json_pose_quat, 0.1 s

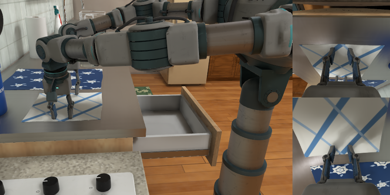R 615 -272 928, 2 18 -98, 100 1 2, 37. L 607 -70 928, 0 -17 -98, 100 0 0, 38. Base. Camera 431 672 1290, -11 -92 -38, -99 10 4
{"right": {"position": [0.615, -0.272, 0.928], "rotation": [0.055, -0.702, -0.707, -0.071], "gripper": 0.037}, "left": {"position": [0.607, -0.070, 0.928], "rotation": [0.061, 0.704, 0.705, -0.062], "gripper": 0.038}, "base": [0.000, 0.000, 0.000]}

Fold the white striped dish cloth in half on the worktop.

{"right": {"position": [0.615, -0.272, 0.926]}, "left": {"position": [0.607, -0.070, 0.925], "rotation": [0.059, 0.704, 0.705, -0.063], "gripper": 0.037}}
